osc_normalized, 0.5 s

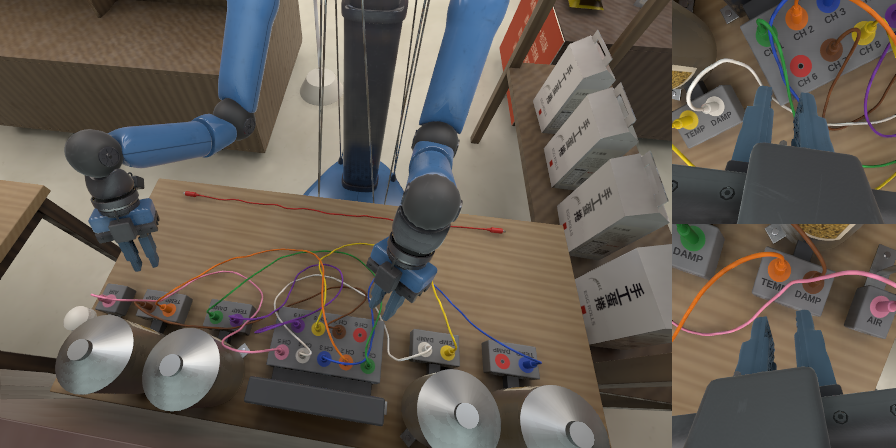R 638 -381 958, 46 9 -88, 47 -87 16, 20. L 667 92 980, 43 -15 -89, -60 -79 -15, 20. Base. Camera 817 39 1541, -47 -8 -88, -14 99 -2

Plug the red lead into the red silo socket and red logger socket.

[-0.360, -0.074, 0.125, -0.430, 0.131, 0.250, 0.57, -0.473, 0.441, -0.021, 0.452, -0.006, -0.239, 0.57, 0.000, 0.000, 0.000]
